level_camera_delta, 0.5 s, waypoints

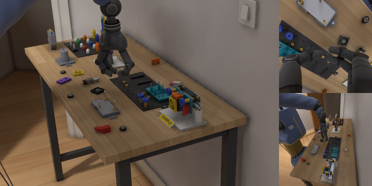R -123 683 1628, 0 100 0, -85 0 52, 14, tips 0 -19 159, 15 17 160, -15 17 161. Base. Camera 759, -2 42 91, 100 5 0

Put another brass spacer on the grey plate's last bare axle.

R516504527500422500501t500499500i500500500m500500500 B500500500
